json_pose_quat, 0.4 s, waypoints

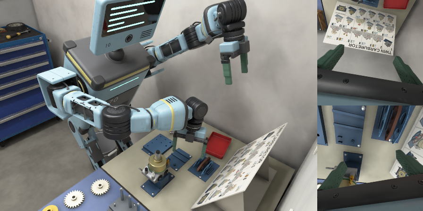R 541 14 119, 7 -15 -99, 91 41 0, 110. L 623 125 472, 32 0 -95, 0 100 0, 110. Base. Camera 894 -598 833, -54 62 -57, 74 67 3
{"right": {"position": [0.541, 0.014, 0.119], "rotation": [0.069, 0.539, 0.838, -0.046], "gripper": 0.110}, "left": {"position": [0.623, 0.125, 0.472], "rotation": [0.163, -0.001, 0.987, 0.000], "gripper": 0.110}, "base": [0.000, 0.000, 0.000]}

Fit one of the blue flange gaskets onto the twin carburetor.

{"right": {"position": [0.550, 0.054, 0.102], "rotation": [0.087, 0.260, 0.961, -0.026]}, "left": {"position": [0.623, 0.125, 0.471]}}
